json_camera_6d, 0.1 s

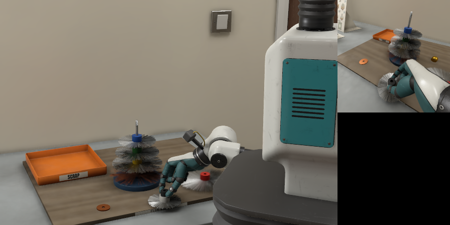R -9 223 1524, -45 89 -3, -55 -25 79, 9, tips 15 30 125, 15 62 126, 6 45 63, -10 42 56, -22 42 51. Base. Camera 1468, 0 -96 -29
{"arm": {"position": [-0.009, 0.223, 1.524], "rotation": [-0.702, -0.373, -0.607, -0.555, -0.249, 0.794], "gripper": 0.009, "thumb": [0.015, 0.030, 0.125], "index": [0.015, 0.062, 0.126], "middle": [0.006, 0.045, 0.063], "ring": [-0.010, 0.042, 0.056], "little": [-0.022, 0.042, 0.051]}, "base": [0.000, 0.000, 0.000]}

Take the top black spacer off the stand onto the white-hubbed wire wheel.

{"arm": {"position": [-0.009, 0.222, 1.524], "rotation": [-0.702, -0.373, -0.607, -0.555, -0.249, 0.794], "gripper": 0.000, "thumb": [0.015, 0.032, 0.124], "index": [0.016, 0.059, 0.125], "middle": [0.006, 0.045, 0.063], "ring": [-0.011, 0.043, 0.056], "little": [-0.022, 0.042, 0.051]}, "base": [0.000, 0.000, 0.000]}
